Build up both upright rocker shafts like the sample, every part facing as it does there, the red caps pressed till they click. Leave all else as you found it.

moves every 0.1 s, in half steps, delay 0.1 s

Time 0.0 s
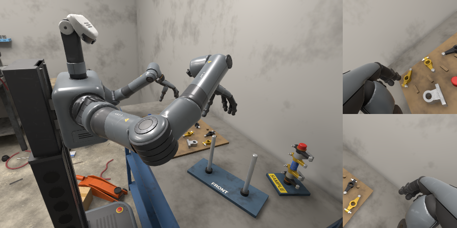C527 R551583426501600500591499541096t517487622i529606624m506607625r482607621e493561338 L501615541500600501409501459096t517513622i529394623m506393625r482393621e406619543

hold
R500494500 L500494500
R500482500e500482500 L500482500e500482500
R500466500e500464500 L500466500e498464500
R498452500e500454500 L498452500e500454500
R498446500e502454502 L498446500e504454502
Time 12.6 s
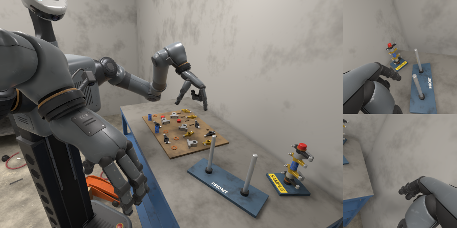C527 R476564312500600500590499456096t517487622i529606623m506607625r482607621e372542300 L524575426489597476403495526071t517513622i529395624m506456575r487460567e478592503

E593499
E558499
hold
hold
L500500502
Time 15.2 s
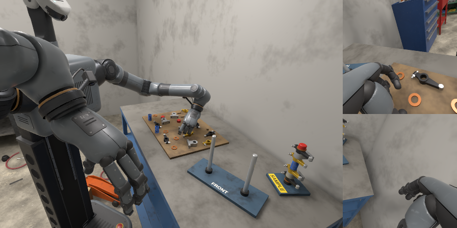C527 R476564312500600500590499456096t517487622i529606623m506607625r482607621e372542300 L520633466471595514527494596023t517481607i526426609m506457574r487459566e464591520

L498502500
L484516496
L470532495
L466540497
L472542497
L484538498
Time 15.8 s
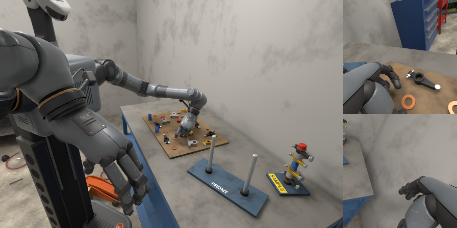C527 R476564312500600500590499456096t517487622i529606623m506607625r482607621e372542300 L515639465471595514526493596024t517482607i526426609m506457574r487459567e460594522

L494530500
L498518500
L500506500
hold
hold
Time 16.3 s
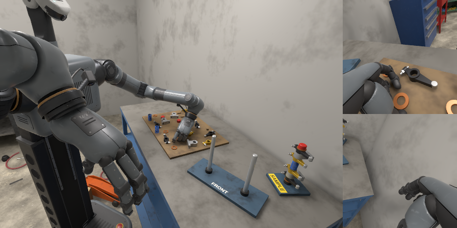C527 R476564312501600500590499456096t517487622i529606623m506607625r482607621e372542300 L513645464471595514526494596024t517482607i526427608m506457574r487459567e458596522

Lt500497500i500502501
Lt500495500i499504501
hold
Li499504501
Lt500498501i499504501
Li500504501
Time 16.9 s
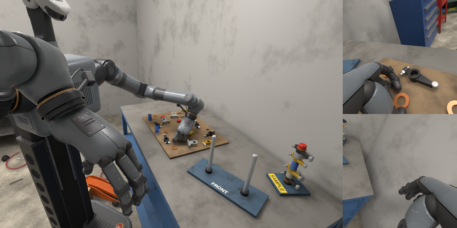C527 R476564312501600500590499456096t517487622i529606623m506607625r482607621e372542300 L513645464471595514527494596017t517477607i526430608m506457574r487459567e458596521

Lt500497500i500504500
L500506504t500497500i500505500
Lt500497500
Lt500501500i500500501
Lt500499499i500502499m500499499r500500499
Lt500497499i500503499m500500497r500500497
L500502502
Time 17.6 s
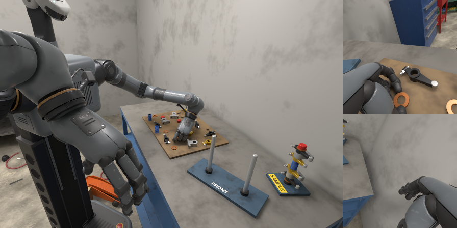C527 R476564312501600500590499456096t517487622i529606623m506607625r482607621e372542300 L513645464471595514526494596013t517476607i526435608m506457574r487459566e458596522

L500488500t500497499i500504499m500500497r500500497
L500468498500498502500t500497499m500500497r500500497
L506436492500492502500t500499500i500504499m500500497r500500497
L516410480500482500500i500502499m500500497r500500497
L531402459500464500500r500499499
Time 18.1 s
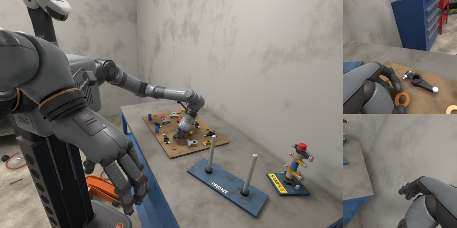C527 R476564312500600500590499456096t517487622i529606623m506607625r482607621e372542300 L513638464470594513524494597012t517474607i526435609m506456569r487459561e459594523

L547404439500448500500
L557410427500436500500t501498499i500503499m500500501
L563412419500428500500
L562416415500424500500t500497499i499504499m500499500
L562420413500424500500i500505499m500499499r500500499
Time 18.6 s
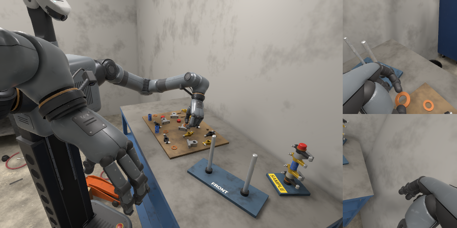C527 R476564312500600499590499456096t517487622i529606623m506607625r482607621e372542300 L526612447467594498475493597012t518474608i526435609m506456568r487458560e466590520

L564432411500422500500t500496498i500505498m500499498r500500498
L564446411500420498500m500500497r500499498
L562462411500420498500m500500497r500499498
L562474409500420498500r500499498
L564486407500420498500i500506497
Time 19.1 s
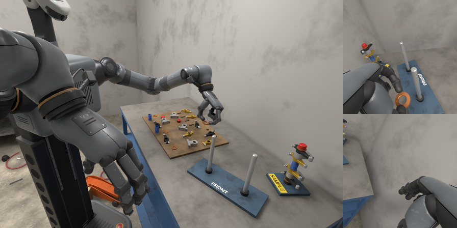C527 R476564312500600499590499456096t517487622i529606623m506607625r482607621e372542300 L543595423476594477417492555012t517474608i526435609m506455565r487458558e478585509

L562496407500422498500
L562502407500422498500
L562506407502420498500
L560506409502422498500
L554506413502428498500
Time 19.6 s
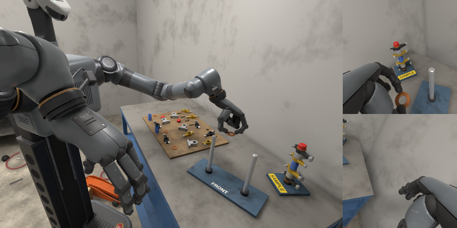C527 R476564312500600499590499456096t517487622i529606623m506607625r482607621e372542300 L561593398498594467401492485012t517474608i526435609m506455564r486457557e491583481

L541504431502444498500
L527502455502462498500
L514502482502478498500
R500498504
Lt501497499i500505498m500500499
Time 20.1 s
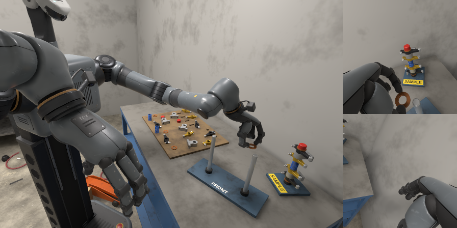C527 R476564312500600500590499456096t517487622i529606623m506607625r482607621e372542300 L571593382513595470418493443012t517474608i526435609m506455564r486457557e493575453

Lt501498499i500504498m500500501r500501501
Lm500500502r500501502
Lm500501503r500501503
R498500500 L500500488498502502500t500498499i500503499m500501503
L501502472498500506500
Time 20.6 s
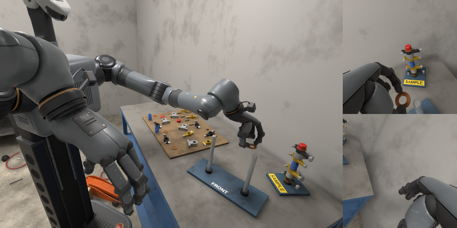C527 R476564312500600500590499456096t517487622i529606623m506607625r482607621e372542300 L571593382514594470418494443012t518474608i526435609m506456566r487458559e492575453

L503506468498500506500
R500500498 L506512474498500504500
L504514486498500502500
L502506496
hold
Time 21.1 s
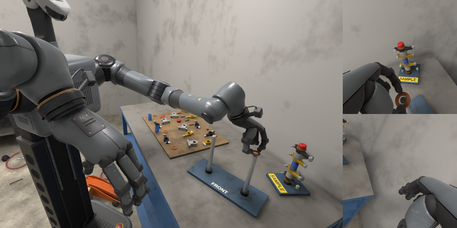C527 R476564312500600500590499456096t517487622i529606623m506607625r482607621e372542300 L572596375509594469418489443012t517474608i526435609m506456568r487458560e491572446

hold
hold
L502500500m500500501r500500501
hold
L502502502
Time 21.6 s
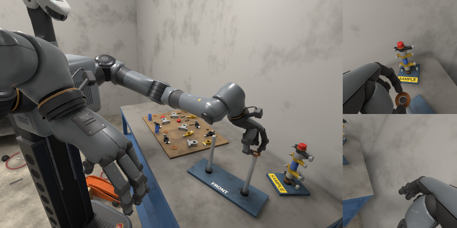C527 R476564312500600500590499456096t517487622i529606623m506607625r482607621e372542300 L572596376510594468418489443012t517474608i526435609m506456568r487458560e491572446

L502506504
L502508504
L502508502
L504508502
L502508504
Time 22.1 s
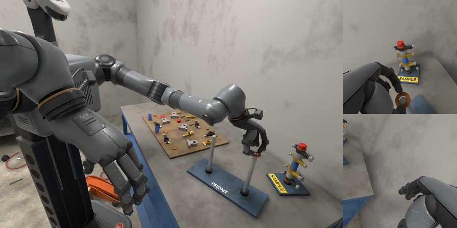C527 R476564312500600500590499456096t517487622i529606623m506607625r482607621e372542300 L573597376510594468418489443012t517474608i526435609m506456569r487458561e491572446

L500510502
L500512500
L502512502t501497499i500504498m500500499
Lt501498499r500500499
Lt501497499m500499498
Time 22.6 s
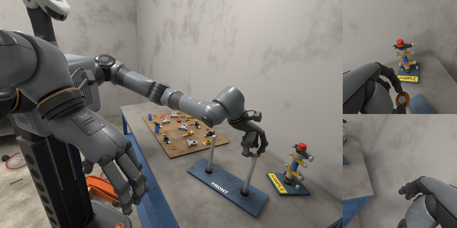C527 R476564312501600500590499456096t517487622i529606623m506607625r482607621e372542300 L573599376510594468418489443012t517474608i526435609m506456569r487458561e491573446

hold
Lt500496498i499505498m500499498r500500498
L504498500t500495498m500500498r500499498
L504492500m500500498r500499498
Lm500500498r500499498
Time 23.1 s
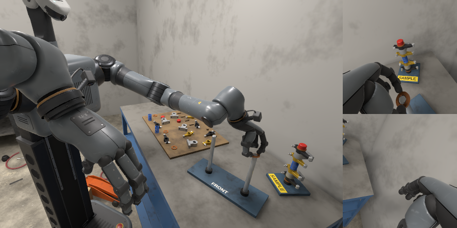C527 R476564312501600500590499456096t517487622i529606623m506607625r482607621e372542300 L573599376510594468418489443013t517474608i526435609m506455566r487458558e491573446

R502500502
L502498502
L502502502
L502506502
L500508504
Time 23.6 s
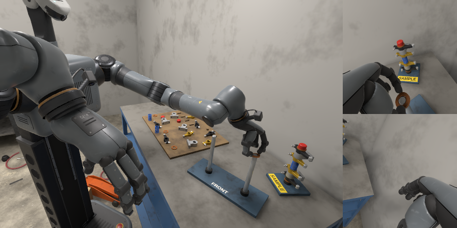C527 R476564312501600500590499456096t517487622i529606623m506607625r482607621e372542300 L573598376510594468418489443012t516474608i526436609m506455564r486457557e491573446

L500508504
hold
hold
L502498502
L502492502
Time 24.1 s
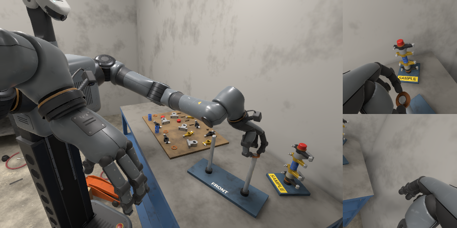C527 R476564312501600500590499456096t517487622i529606623m506607625r482607621e372542300 L573599376510594468418489443013t517474608i526436609m506455564r486457557e491574447

L502490500
L502494498
L500500498
R500500500 L500506498
R500500498 L500508500t502497498i500504499
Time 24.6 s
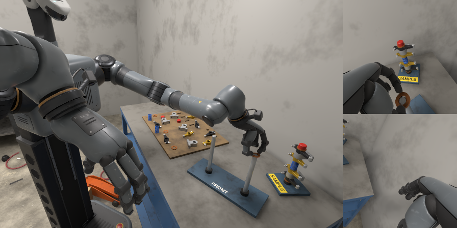C527 R476564312501600500590499456096t517487622i529606623m506607625r482607621e372542300 L573598376510594468418489443012t516474608i526436609m506455564r486457557e491573446

L500508502t502498499i500503499m500500502r500501502
Lm500501503r500501503
Lm500501503r500501503
Lm500500502r500501502
hold
L500506502
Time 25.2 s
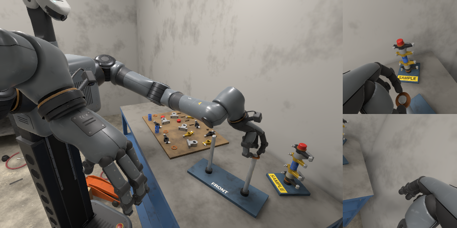C527 R476564312501600500590499456096t517487622i529606623m506607625r482607621e372542300 L573599376510594468418489443012t518474608i526435609m506456567r487458560e491574446

L500526502
L502552502
L500574500
L500586500e490528504
R502500502 L500590502e490526504
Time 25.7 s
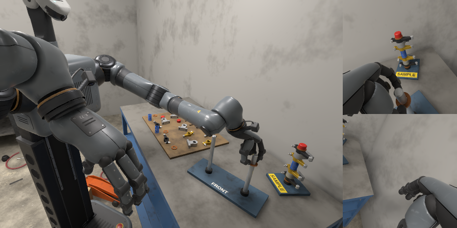C527 R476564312501600500590499456096t517487622i529606623m506607625r482607621e372542300 L573609376510594468418489443012t518474608i526436609m506456568r487459560e489578447

L500588504
L500588504
L500584502
L500566502t500496498
L500544502
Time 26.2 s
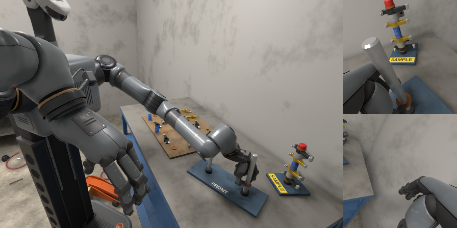C527 R476564312500600500590499456096t517487622i529606623m506607625r482607621e372542300 L573633376509594468418489443012t518475608i526436609m506456568r487459560e486584445

L500522502i500504499m500500499r500499499
Lt501497498i500503499
L500502502
Lt500497498m500500501r500500501
Lt500497499i500502499m500500501
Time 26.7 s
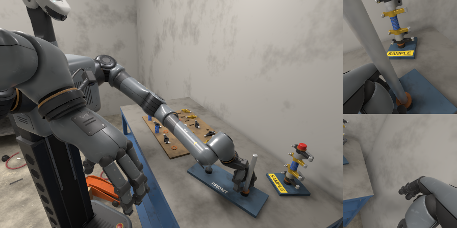C527 R476564312501600500590499456096t517487622i529606623m506607625r482607621e372542300 L573639376510594468418489443012t518474608i526436609m506456567r487458559e484586443

L500504502t500499500i500501500m500500501r500501500
Lt500501500i500499500m500500499r500500499
L500504500t500502500i500498500
Lt500502500i500497500
R498500500 Lt500503500i500497500
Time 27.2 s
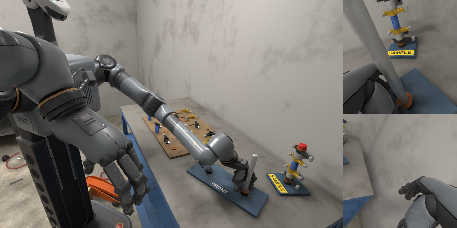C527 R476564312500600500590499456096t517487622i529606623m506607625r482607621e372542300 L573640377510594468418489443014t518475608i526435609m506456567r487458559e484586443

L500496498t500506501i500494500m500500501r500500501
L500474498t500507499i501493500m500500505r500501504
L500444498t500503499m500500506r500501505
L500412500m500500505r500501505
L500386500m500500503e524466520
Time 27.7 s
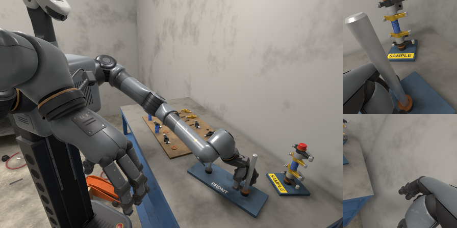C527 R476564312500600500590499456096t517487622i529606623m506607625r482607621e372542300 L573634376510594468418489443025t517483608i526427609m506456571r487459563e485585445

L500372500m500500502r500500502
R500500500 L500370500
L500384500m500500501r500500501
L500406506
L493440528500504500500
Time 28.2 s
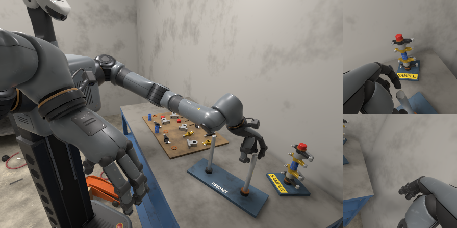C527 R476564312500600500590499456096t517487622i529606623m506607625r482607621e372542300 L573602377510594468418489443025t518482608i526426609m506456574r487459566e491575447

L483470556500508500500
R502498504 L476500592500510500500e508544604
L470518617500512500500
L464530627500514500500
L462532625500514500500
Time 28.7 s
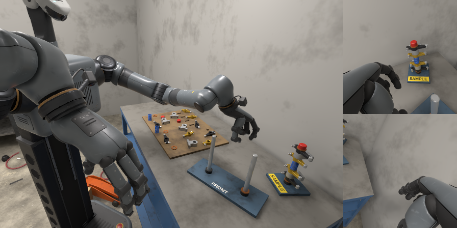C527 R476564312500600500590499456096t517487622i529606623m506607625r482607621e372542300 L568595395508594467415490449025t518482608i526426609m506456575r487459566e492581467

L462532625502516502500
R496500498 L462530621502516502500
R498500498 L462530623500514500500e440516621
L462530627500514500500
L464530625500516500500
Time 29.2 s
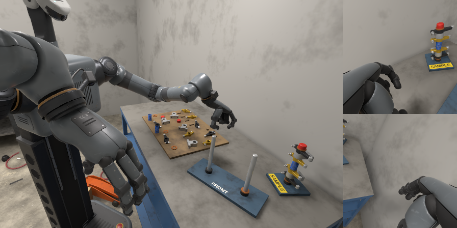C527 R476564312500600500590499456096t517487622i529606623m506607625r482607621e372542300 L558603428504594467408490461025t518482608i526426609m506456575r487459566e480591501

L464530623502516500500
L462528621502514500500
L460528623500514500500
L454530621500514500500
L446530617502512500500
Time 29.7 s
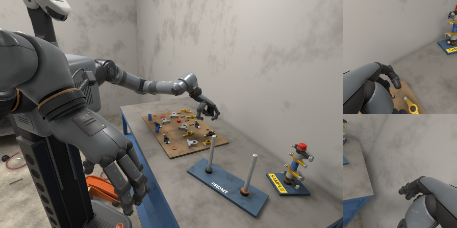C527 R476564312500600500590499456096t517487622i529606623m506607625r482607621e372542300 L548611462500594467404491475025t518482608i526426609m506456575r487459566e455591527

L438528611500512500500
L430528607500514500500
R500500500 L420526602502512500500
L412526596502512500500
L408526592500512500500
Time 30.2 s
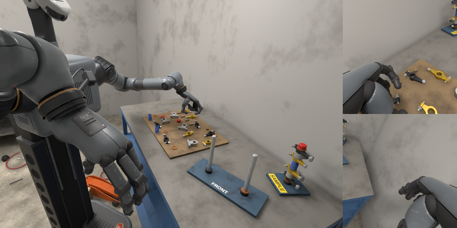C527 R476564312500600500590499456096t517487622i529606623m506607625r482607621e372542300 L530619492497594467401492487025t518482608i526426609m506456575r487459566e424591537

L406526588500512500500
L404524588500512500500
L406524588500512502500e405500468
L406524588502512500500e423526447
L406524586502512500500e439542437
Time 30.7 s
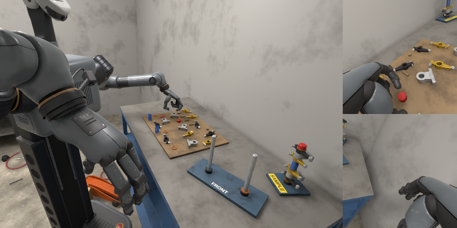C527 R476564312500600500590499456096t517487622i529606623m506607625r482607621e372542300 L505626516494594467400493498025t518482608i526426609m506456575r487459566e393590533

L408526584500512502500e455534447
L415524576500512502500e473530454
L435518559500510502500e485520470
R500500500 L457512539
L480506518500504502500
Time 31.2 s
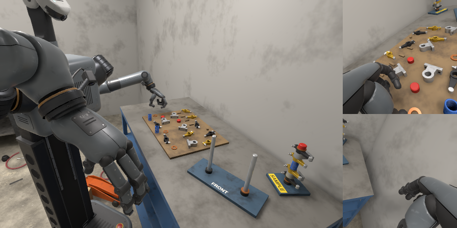C527 R476564312501600500590499456096t517487622i529606623m506607625r482607621e372542300 L481632537492595469400494507025t518482608i526426609m506456575r487459566e381598519

hold
hold
hold
L500520486
L499538472
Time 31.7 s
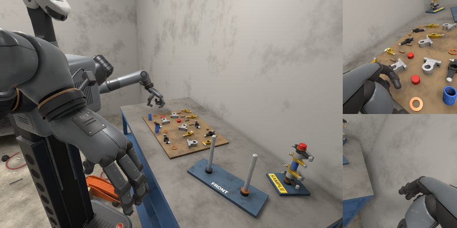C527 R476564312500600500590499456096t517487622i529606623m506607625r482607621e372542300 L479632539491595469401493509025t518482608i526426609m506456575r487459566e381598519

L499544468
L500544474
L500540486
L500532496
L500516500
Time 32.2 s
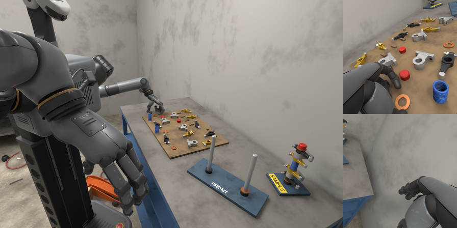C527 R476564312500600500590499456096t517487622i529606623m506607625r482607621e372542300 L479643533490595469401493509025t518482608i526426609m506456575r487459566e379601514

L500506500
hold
hold
Lt500497500i500502501
Lt500495500i500504501
hold
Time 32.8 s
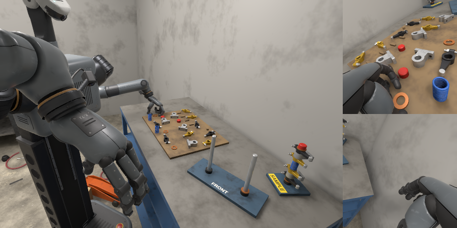C527 R476564312500600500590499456096t517487622i529606623m506607625r482607621e372542300 L479645533491595469401494509024t518481608i526427608m506456575r487459566e380601513

Lt500497500i500505501
R500498502 Lt500498500i500505500
Li500505500
Lt500498500i500505500
Lt500497500i500504500
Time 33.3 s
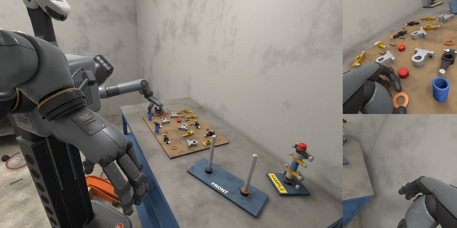C527 R476564312500600500590499456096t517487622i529606623m506607625r482607621e372542300 L479645533491595469401494509015t518476607i526433608m506456575r487459566e380602513

L498502502t499497500i499504500
R500500500 Lt499500500i500501500
L500504500t500498499i500503499m500500498r500500498
Lm500500497r500500497
L500500500t501496499i500504499m500500497
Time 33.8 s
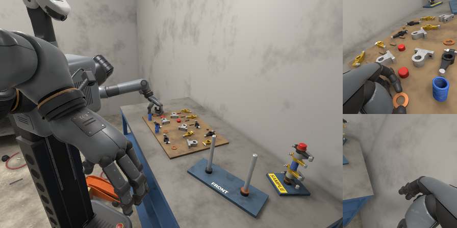C527 R476564312501600500590499456096t517487622i529606623m506607625r482607621e372542300 L479645533491595469401493509013t517475607i526435609m506456574r487459566e380601513

L500488500t500497499m500500497r500500497
L502468498
L512442492m500500497r500500497
L528426479t501499499i500503498m500500497r500499498
L555430459498500500500m500500498
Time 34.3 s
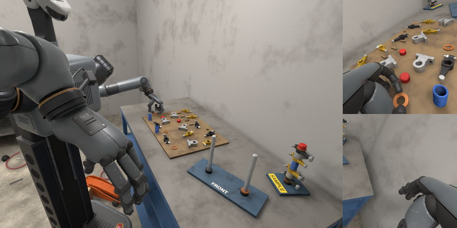C527 R476564312500600499590499456096t517487622i529606623m506607625r482607621e372542300 L480638532491595469401493509012t517474608i526435609m506456570r487459562e380600515

L583442440
L599456430m500500501
L605466426
L605468422
L601468420t500498499i500504498
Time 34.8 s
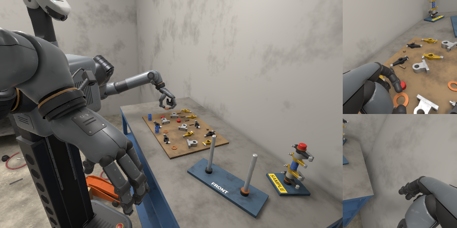C527 R476564312500600499590499456096t517487622i529606623m506607625r482607621e372542300 L501624517490594468401493509012t518474608i526435609m506456568r487458560e396601525

L596468412m500500499
L590468406t500497499i500505498m500500498r500500499
L576466399m500500497r500499498
R500500500 L564466389m500500497
R500500500 L552466381t500496498r500499498
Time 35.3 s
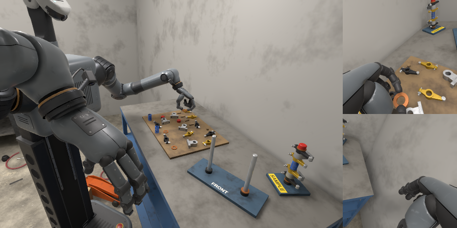C527 R476564312500600499590499456096t517487622i529606623m506607625r482607621e372542300 L526615492490594469401493509012t518474608i526435609m506456567r487458559e425602530

L542466377m500499498
L534466373
R498500500 L530468371
L528468373
L528466375e593490442
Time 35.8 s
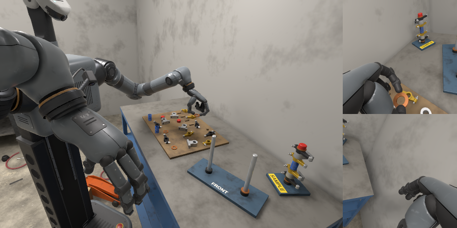C527 R476564312500600499590499456096t517487622i529606623m506607625r482607621e372542300 L538605459491595469401493509013t517474608i526435609m506455564r486457557e451599524

L528466373
L528466373
L528468377
L526470386
L518476414
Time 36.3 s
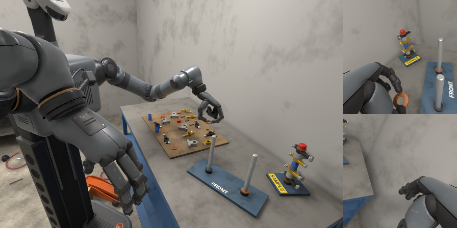C527 R476564312500600499590499456096t517487622i529606623m506607625r482607621e372542300 L545596425491595469401494509013t517474608i526435609m506455564r486457557e475594505

L511484442498502500500
R500498502 L506492474
Lt501498499i500504498
L500500502500498500500t501499499i500503499m500501502r500501501
Lm500501503r500501502
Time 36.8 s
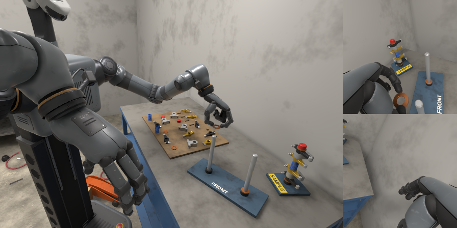C527 R476564312500600500590499456096t517487622i529606623m506607625r482607621e372542300 L548592411491595469401493510013t517474608i526435609m506455564r486457557e483592494

L500500500500500500500m500501503r500501503
L498500496m500500503
L492502488
L486506478
L483508470500500502500
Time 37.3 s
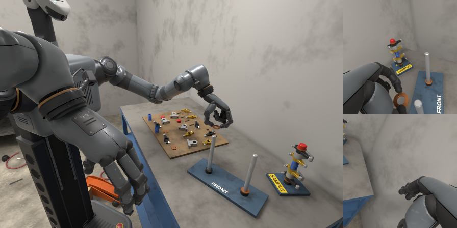C527 R476564312500600500590499456096t517487622i529606623m506607625r482607621e372542300 L548592410491595469401493509012t518474608i526435609m506456568r487458560e483592494

L483508470
L490510478
L496512488
L500508496
hold
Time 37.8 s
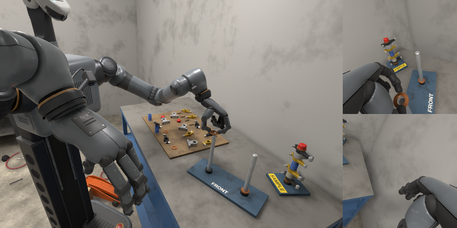C527 R476564312500600500590499456096t517487622i529606623m506607625r482607621e372542300 L544595404490595469401493509012t518474608i526435609m506456568r487458560e483593490

L500500500
hold
L500500500
L502504500
L504508500
L504510500
L504510502
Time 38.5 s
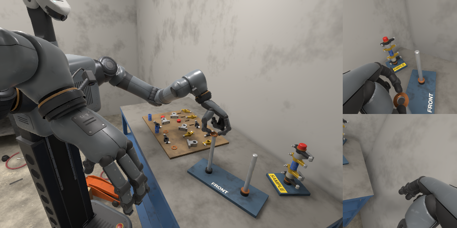C527 R476564312500600500590499456096t517487622i529606623m506607625r482607621e372542300 L545597403490594469401493509012t518474608i526435609m506456568r487458560e483594490

L504508502
L504508500
L502508500
L500512500
R502502498 Li499504498
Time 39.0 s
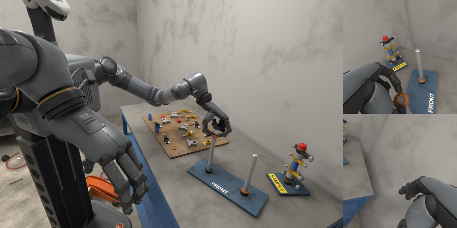C527 R476564312501600500590499456096t517487622i529606623m506607625r482607621e372542300 L545598404490594469401493509012t518474608i526435609m506456568r487458560e482594490

Lt500498499m500500499
L500502500r500500499
hold
L500500500m500500499
Lt501499499i500503499
